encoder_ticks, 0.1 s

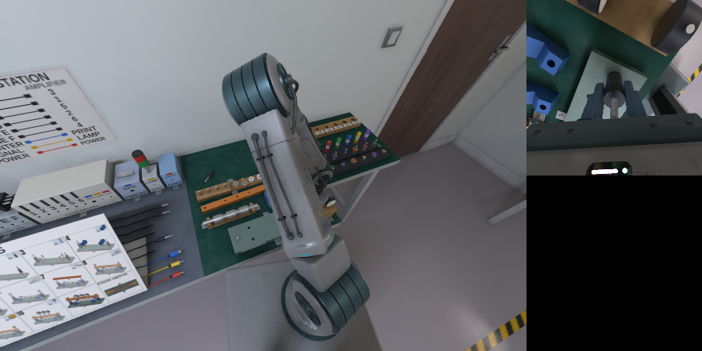R joints -28 41 -48 140 73 31 143, 370 -85 69, 0 0 -100, -71 -70 0, 26. Torso joints 566. Base. Head -9 52. Camera -2 139 771, 61 -9 -78, -15 -99 0
1734,2515,1497,3640,2878,2400,3669,26,566,0,0,2048,1951,2635

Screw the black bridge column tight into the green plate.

1731,2516,1490,3642,2879,2403,3700,0,566,0,0,2048,1953,2635
